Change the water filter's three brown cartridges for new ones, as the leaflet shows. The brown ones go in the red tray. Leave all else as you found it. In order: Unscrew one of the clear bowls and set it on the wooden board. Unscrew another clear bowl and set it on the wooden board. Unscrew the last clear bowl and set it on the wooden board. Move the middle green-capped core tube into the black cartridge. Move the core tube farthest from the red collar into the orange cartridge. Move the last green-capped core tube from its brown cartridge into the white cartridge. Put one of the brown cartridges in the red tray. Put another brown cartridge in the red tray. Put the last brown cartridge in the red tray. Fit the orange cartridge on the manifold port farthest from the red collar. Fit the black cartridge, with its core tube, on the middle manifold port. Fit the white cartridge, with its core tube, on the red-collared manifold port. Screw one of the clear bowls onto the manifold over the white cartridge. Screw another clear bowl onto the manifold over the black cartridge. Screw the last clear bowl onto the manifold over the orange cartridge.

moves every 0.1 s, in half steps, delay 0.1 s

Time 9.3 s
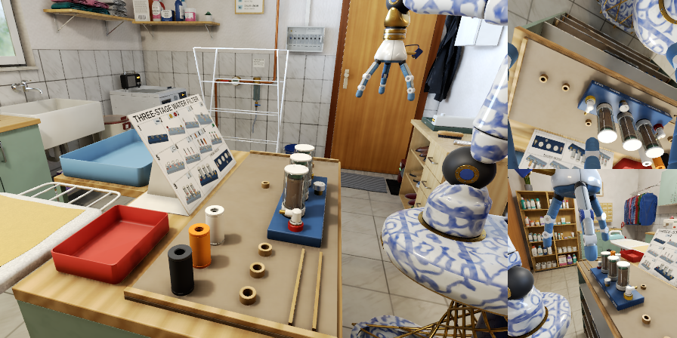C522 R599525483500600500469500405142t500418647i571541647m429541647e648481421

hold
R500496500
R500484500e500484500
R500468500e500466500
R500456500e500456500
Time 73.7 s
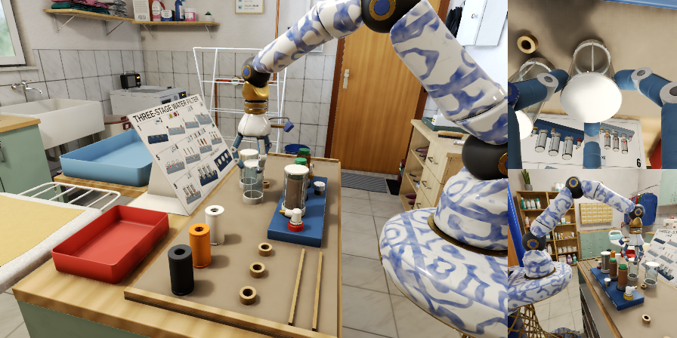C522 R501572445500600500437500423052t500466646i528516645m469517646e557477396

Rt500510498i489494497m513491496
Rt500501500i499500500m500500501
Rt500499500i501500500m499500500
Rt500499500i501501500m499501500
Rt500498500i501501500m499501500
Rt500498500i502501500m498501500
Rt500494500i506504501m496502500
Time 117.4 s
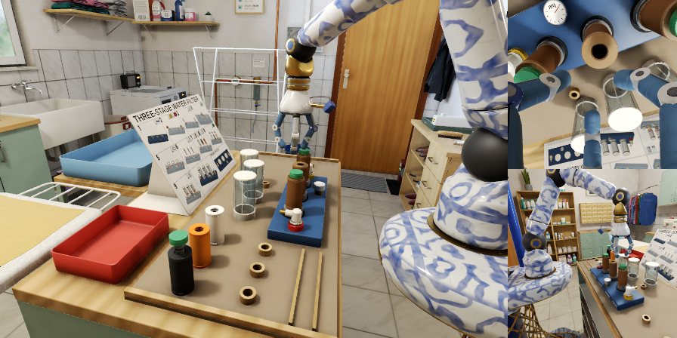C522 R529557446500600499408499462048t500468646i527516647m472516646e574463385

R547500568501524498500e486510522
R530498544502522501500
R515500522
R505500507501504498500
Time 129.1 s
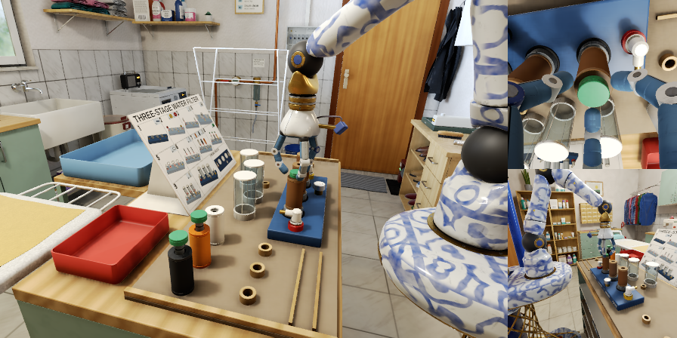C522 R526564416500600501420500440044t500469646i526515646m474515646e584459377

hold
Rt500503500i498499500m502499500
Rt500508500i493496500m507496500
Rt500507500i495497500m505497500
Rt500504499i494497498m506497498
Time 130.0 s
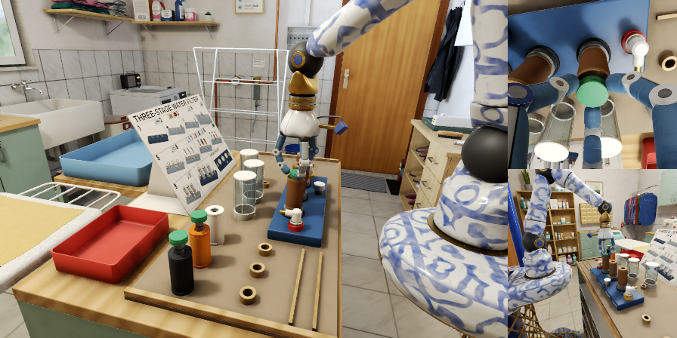C522 R526564416500600501420500440031t500477647i520512646m480512646e584459377

Rt500504498i495497497m505497497
Rt500508496i488493494m511494495
R500496500t500512494i484491492m515492492
R500478500t500511495m514492493
R498456499i486492493
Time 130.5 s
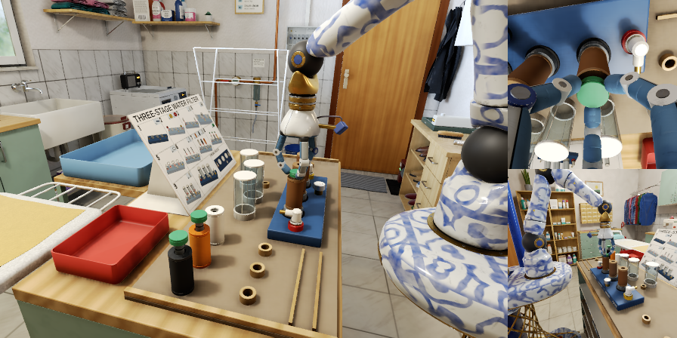C522 R526563416500600500420500440027t500480646i519511646m481511646e585459377

R498428499
R499406502
R500394500499496497500
R498394499499492497500
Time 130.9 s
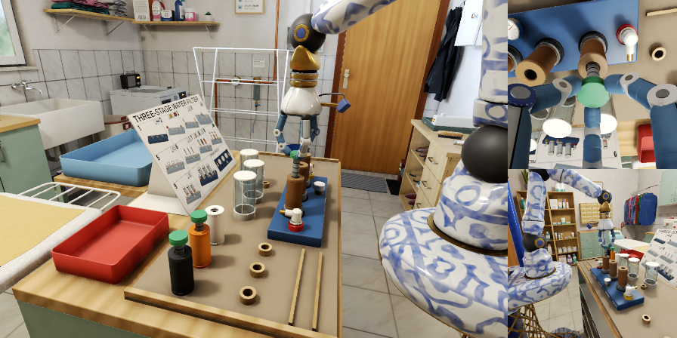C522 R526546416500600501420500440026t500480646i519511646m481511646e595456380

R490412497498490499500
R479438493498490499500
R453478481500490500500
R428514469500488500500e430516470
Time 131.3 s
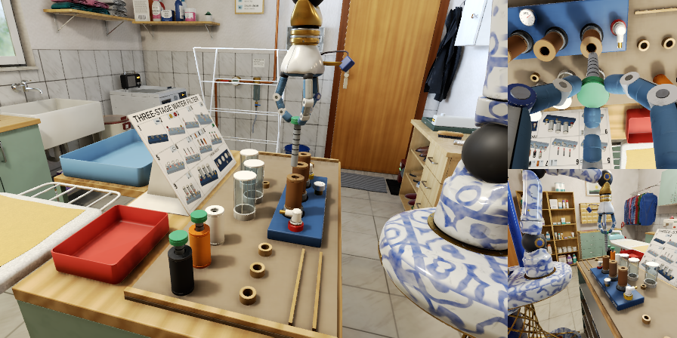C522 R524530415500600500424500435026t500480646i519511646m481511646e596456380

R413532463501488498500
R406538459500490500500
R406540459499490502500
R405540460499490502500
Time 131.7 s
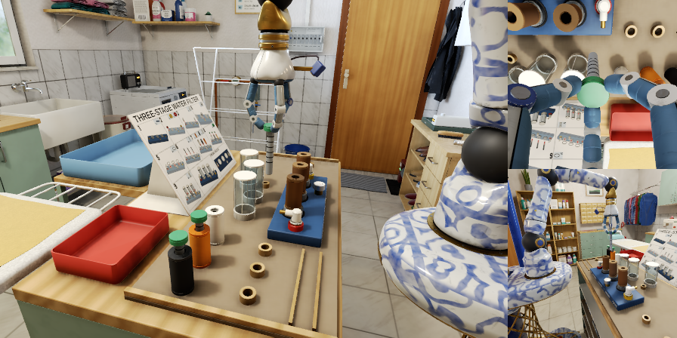C522 R504536406501600500430501428026t500480646i519511646m481511646e575463372

R407538461499490502500
R413536463499490502500
R433528472499490502500
R455518482499490502500
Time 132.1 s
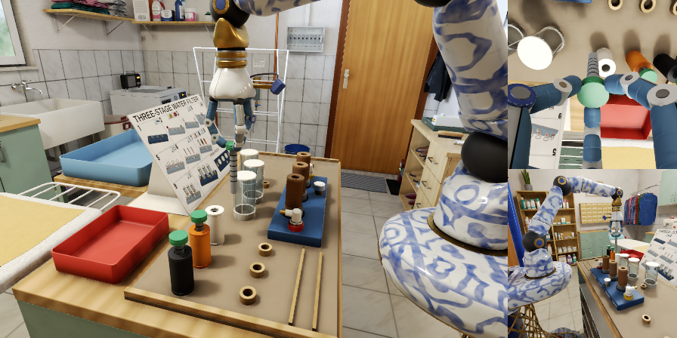C522 R486543398502600500436501423026t500480646i519511646m481511646e559473370

R478510490i485493493m514494494
R492504498
hold
hold
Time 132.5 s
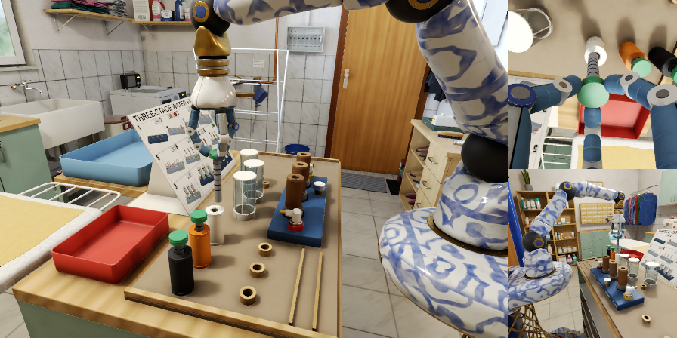C522 R481545396501600500439501421026t500480646i519511646m481511646e557475370

hold
hold
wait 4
R496512495501500503500
R492522491
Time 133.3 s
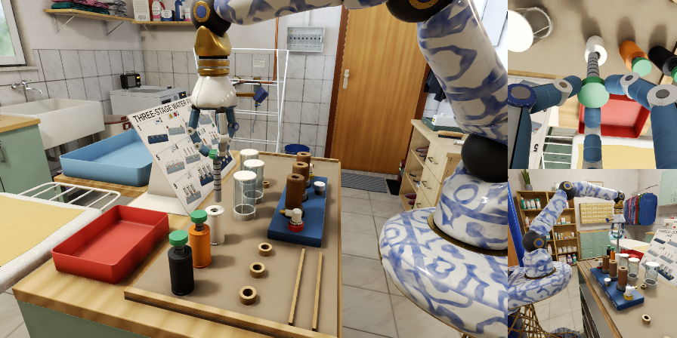C522 R481546396501600500439500421026t500480646i519511646m481511646e557475370

R492516493
hold
R500500500499500502500
hold
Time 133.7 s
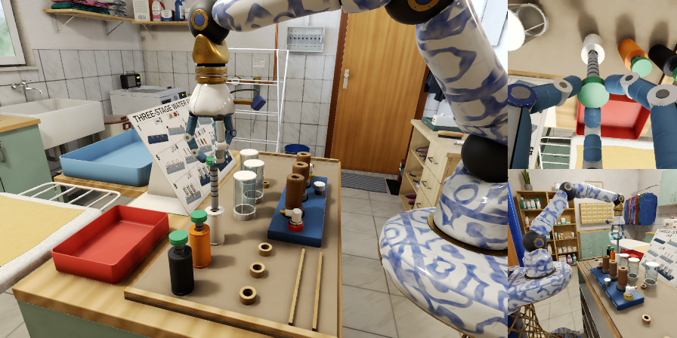C522 R480548395500600500439500421026t500480646i519511646m481511646e556476369

Rt500509496m515493493
hold
hold
R502508501
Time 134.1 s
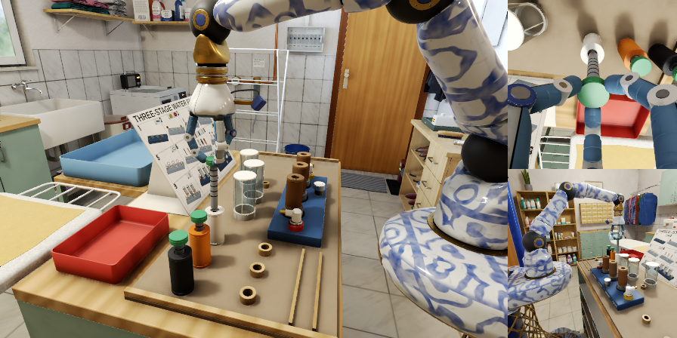C522 R480548395499600500439499421026t500480646i519511646m481511646e557475369

R502516501e495506493
R502520501
R500524500
R500540500
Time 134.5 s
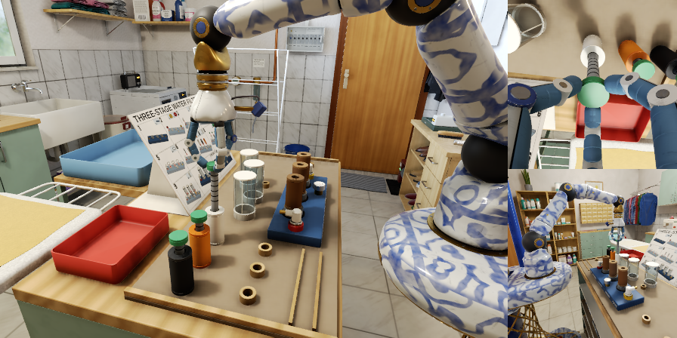C522 R480553395499600500439499421026t500480646i519511646m481511646e556477368

R502556501
R500562500
R502562501
R503552499
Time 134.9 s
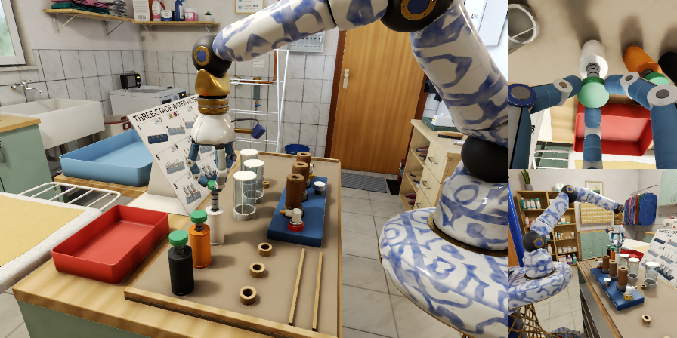C522 R480566395499600500439499421026t500480646i519511646m481511646e553479368

R500536500
R500518500
hold
hold
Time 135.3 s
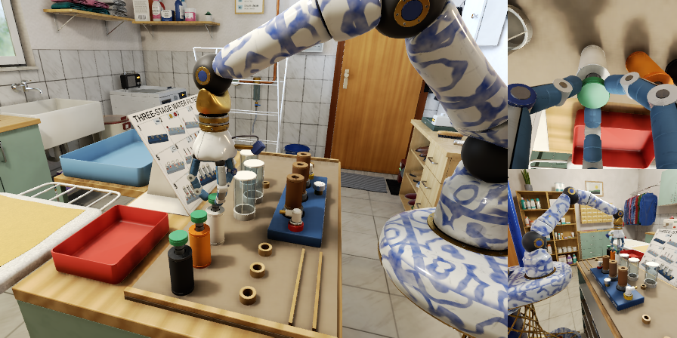C522 R480571395499600500439499421026t500480646i519511646m481511646e552480368

Rt500504498i492496497m508497497
Rt500501500i499500500m501500500
Rt500499500i501500500m499500500
Rt500498500i501501500m499501500
Rt500498500i502501500m498501500
Rt500497500i502501500m498501500
Rt500491500i508504500m492504500
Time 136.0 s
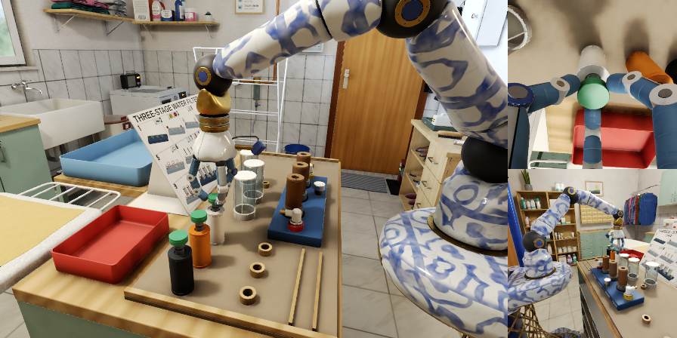C522 R480571395499600500439499421033t500477646i521513646m478513646e552481368

Rt500485500i512507500m488507500
hold
Rt500492500i507504500
hold
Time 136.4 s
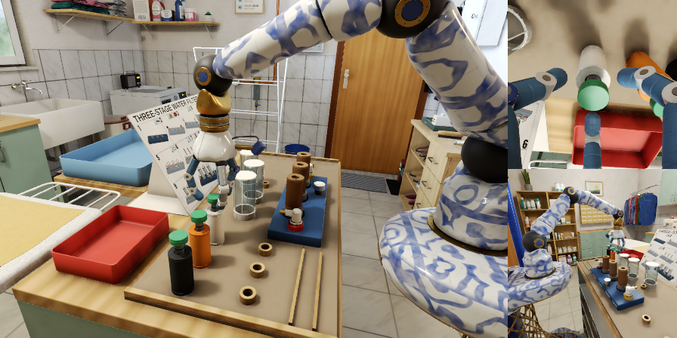C522 R480571395499600500439499421059t500463646i532519646m467519646e552481368

hold
R502490501
R502470501
R511458509500504500500
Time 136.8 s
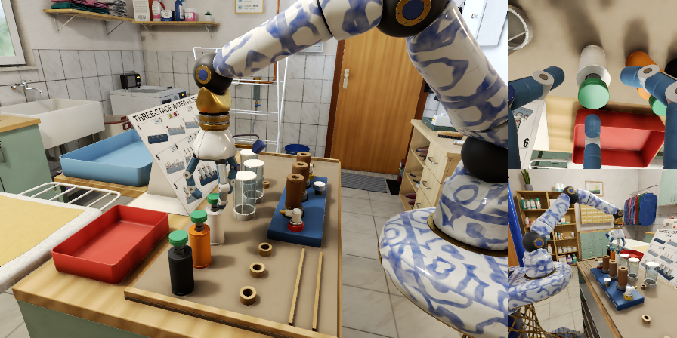C522 R480569395499600500439499421062t500461646i533520646m467520646e552480368

R527458522500512500500e523478499
R546464540500518500500
R566476553501518498500
R578484562499518497500
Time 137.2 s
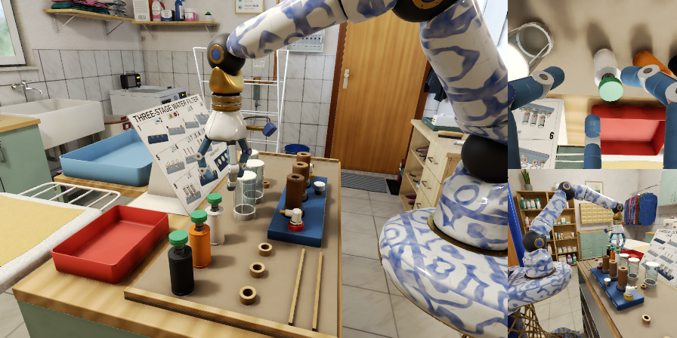C522 R490561403499600500430499428062t500461646i533520646m466520646e560473369

R579486563499520497500
R580486566501520498500
R580486566501520498500
R580486566501520498500e539476517
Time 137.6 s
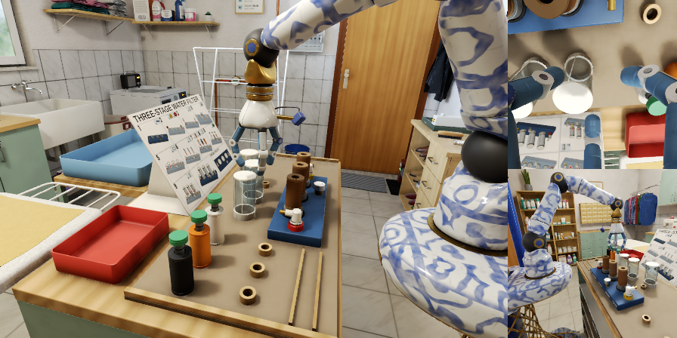C522 R507558417499600500420499439062t500461646i533520646m466520646e570466375

R578488565501520498500e535480515
R579488563501518498500e535482520
R581486564499518497500e534484521
R578486565499520497500
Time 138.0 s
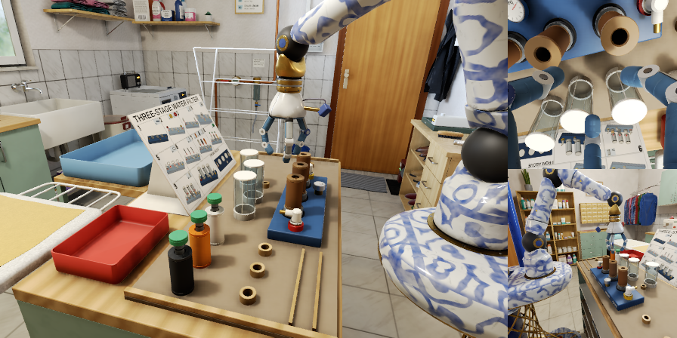C522 R524555431499600500413499451062t500461646i533520646m466520646e578461379

R575488563501520498500
R563490551501520498500
R547492535501520498500
R525494521501514498500
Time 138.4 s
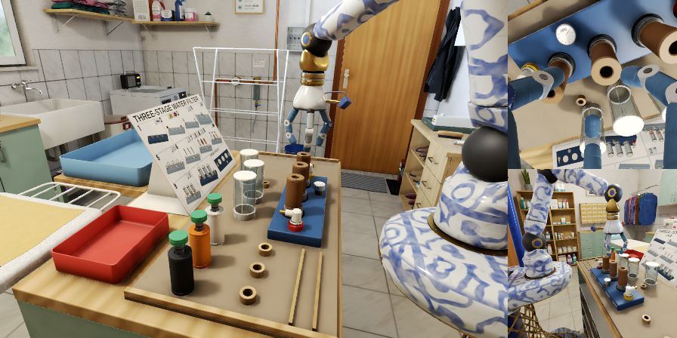C522 R538553442500600500406499465062t500461646i533520646m466520646e583459383

R511498509501506498500
hold
R498500499
hold
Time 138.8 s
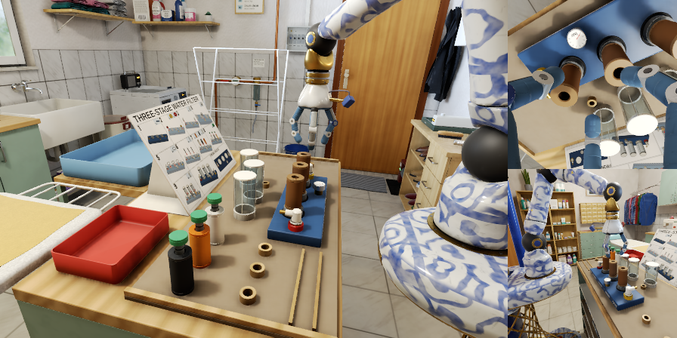C522 R539553443500600500405500468062t500461646i533520646m466520646e584459383

hold
B500501500
B501508500
B504520500
B506532500
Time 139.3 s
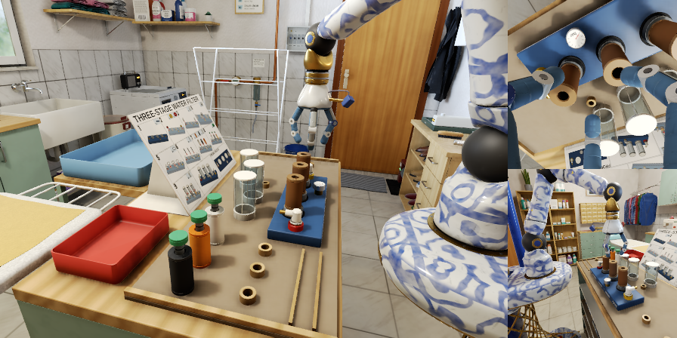C522 R538553442500600500405500468062t500461646i533520646m466520646e582459379

B507541500
B508545499
B509545499
B508540500
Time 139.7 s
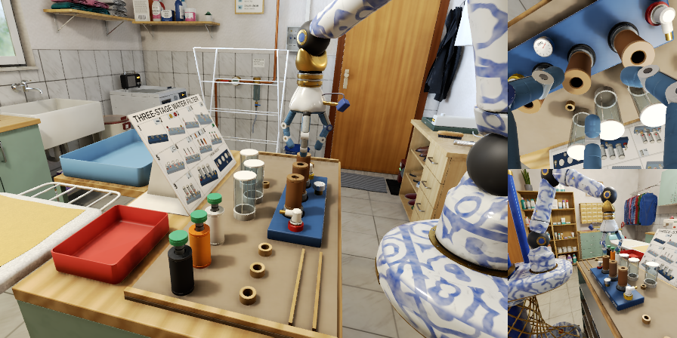C522 R530553425500600500405500468062t500461646i533520646m466520646e573459363

B505531500
B503518500
hold
hold
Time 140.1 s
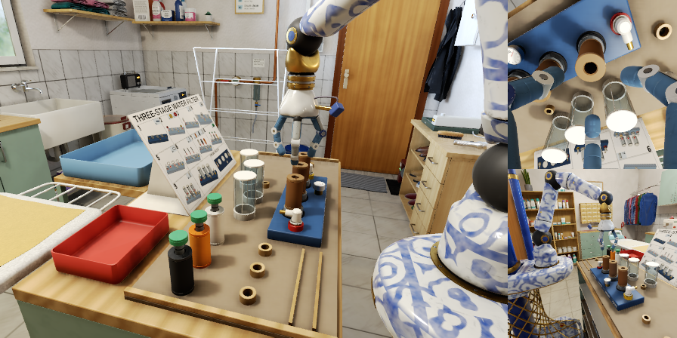C522 R525553415500600500405500468062t500461646i533520646m466520646e569459355

hold
hold
hold
hold
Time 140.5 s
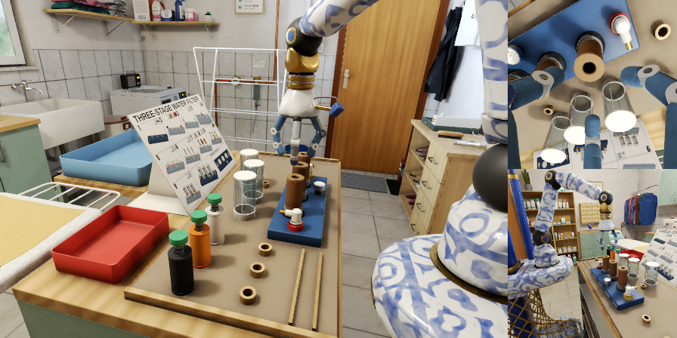C522 R525553415500600500405500468062t500461646i533520646m466520646e569459355

hold
hold
R504514500502474505500
R506526501505450512500
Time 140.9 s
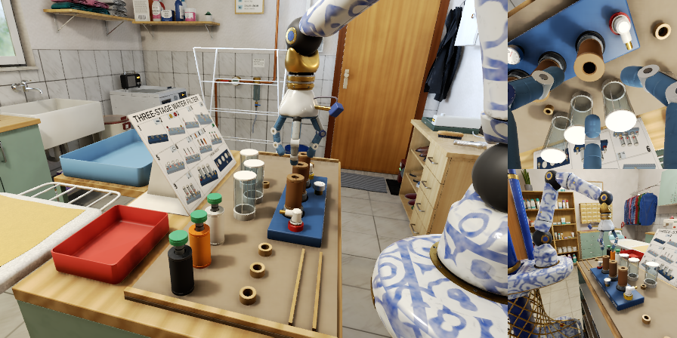C522 R525554415499600500408499461062t500461646i533520646m466520646e570459355

R508530502506440515500
R507526499507444513500
R504514500505466507500
R502504501503488504500
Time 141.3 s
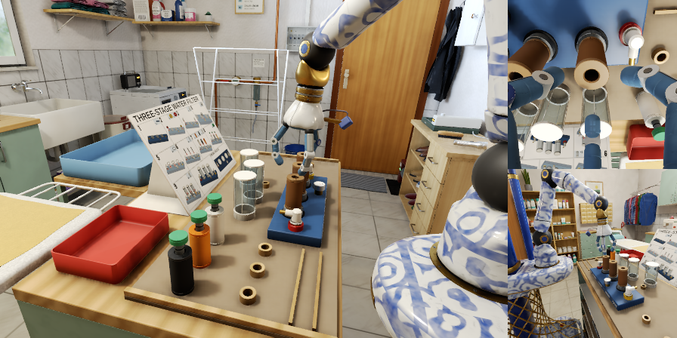C522 R526559415490599502429494430062t500461646i534520646m466520646e575458357

hold
hold
R502512501
R502526501
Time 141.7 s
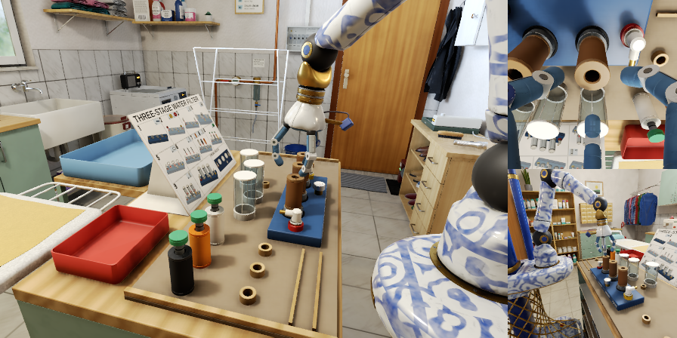C522 R526560416489599503430494429062t500461646i534520646m466520646e575457357

R502536501
R500540500
R500536500
R500526500
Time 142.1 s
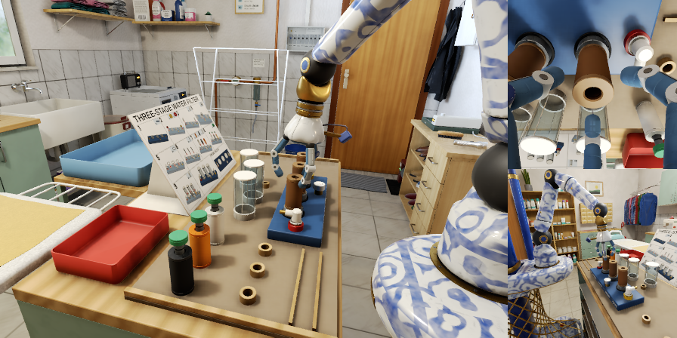C522 R526569416489599502429494429062t500461646i534520646m466520646e569460359

R502514501
hold
hold
hold
hold
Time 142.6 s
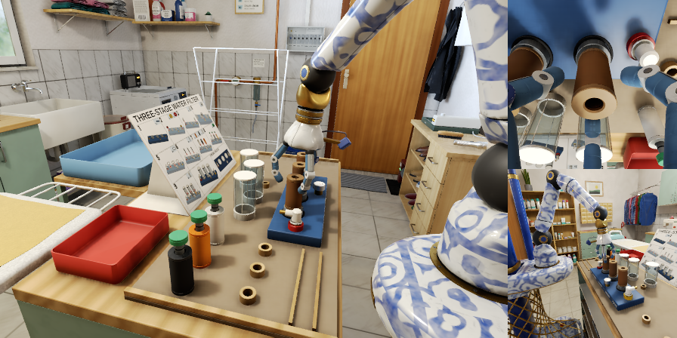C522 R526570416489599503429494429062t500461646i534520646m466520646e568460359

Rt500502500i498499500m502499500
Rt500507500i493496500m507496500
Rt500511500i490494500m510494500
Rt500511500i490494500m510494500
Rt500501500i497498499m502498499
Rt500508498i489493496m511494496
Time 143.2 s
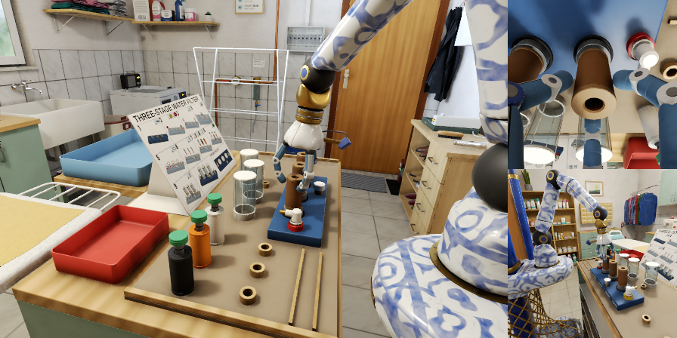C522 R526570416489599503429494429042t500472646i525515646m475515646e568460359

Rt500514494i480489490m520489490
Rt500520491i474486486m526486486
R500496500
R500478500t500518492m524487487
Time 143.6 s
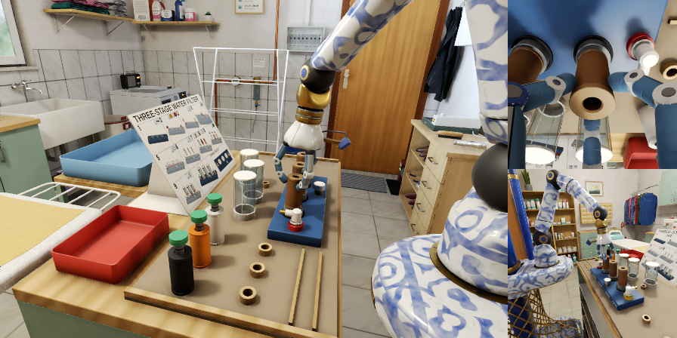C522 R526570416489599503429494429035t500475645i522512645m478512645e569460359

R498458499
R489448496
R474448492
R447458484e487502486
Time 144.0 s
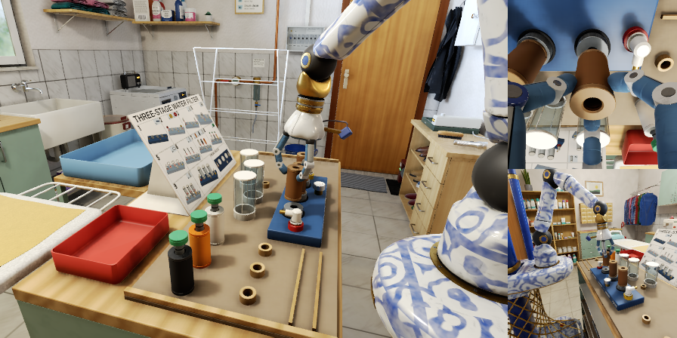C522 R525562415489599503429494429035t500475645i522512645m478512645e574458357

R421470476e463510484
R406476472e453516485
R402474470e451520486
R400474469e448522487
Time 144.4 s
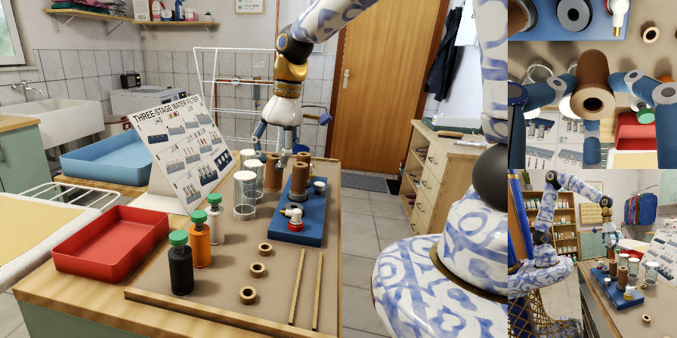C522 R508555410490599503429495430035t500475645i522512645m477512645e565461354

R399476468e445526487
R398482470e441530490
R398488470e439536493
R397496467e438542495
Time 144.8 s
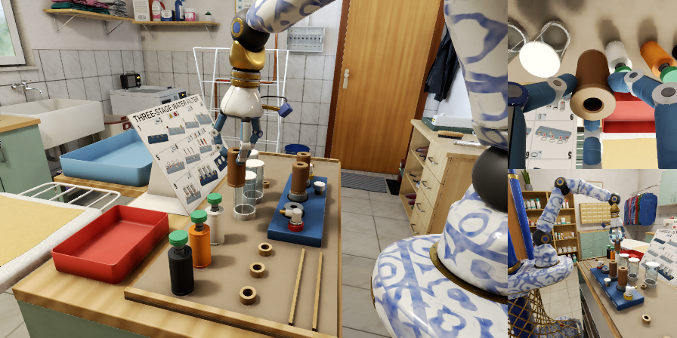C522 R489550404490599503429495430035t500475645i522512645m477512645e555466352

R399506468e436548499
R399518471e436554500
R403530473500500504500e435560505
R407544473e439566507
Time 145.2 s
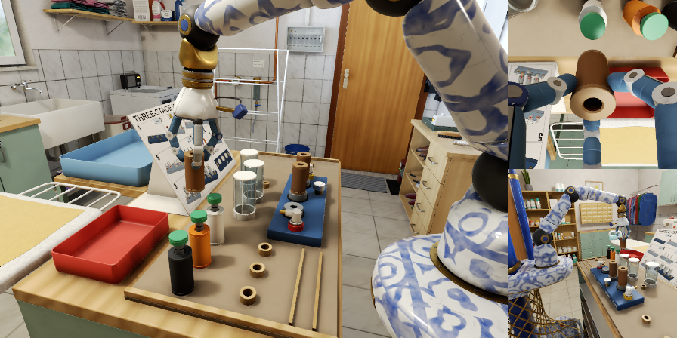C522 R464552396490599503429495429035t500475645i523512645m477512645e537480351

R411552475t500517493i474489486e440574510
R414556477
R420554478
R439540482
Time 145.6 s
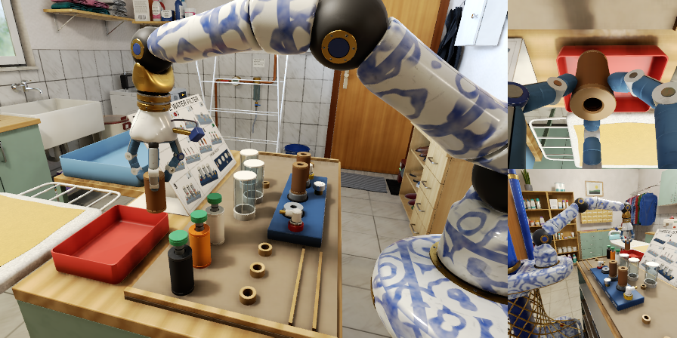C522 R447562391489599503429495429035t500475645i522512645m477512645e526493353

R458526488
R479512497
hold
Rt500516493m525488487
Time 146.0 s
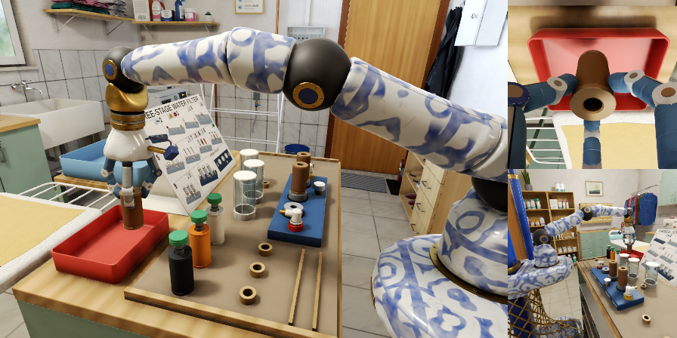C522 R437568388489599503429494429035t500475645i522512645m477512645e520506357

hold
hold
hold
R493510496500500504500
